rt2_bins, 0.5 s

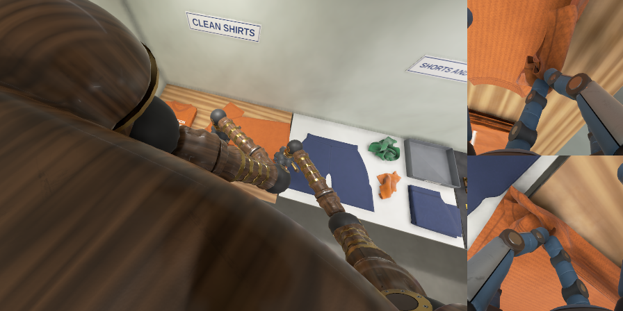R 532 -30 881, 0 0 -100, -37 93 0, 0, tips 0 -6 179, 115 0 177, 0 11 181, -120 0 176. L 381 363 985, 0 0 -100, 2 -100 0, 0, tips 0 11 182, 115 0 177, 0 -6 182, -115 0 177. Base. Head 38 70. Camera 79 32 1937, 26 21 -94, 61 -79 0

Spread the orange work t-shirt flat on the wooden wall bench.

0 130 126 128 129 127 127 255 128 128 128 128 128 128 128 128 128 128 128 128 132 127 128 128 128 127 255 128 128 128 128 128 128 128 128 128 128 128 128 127 128 128 128 128
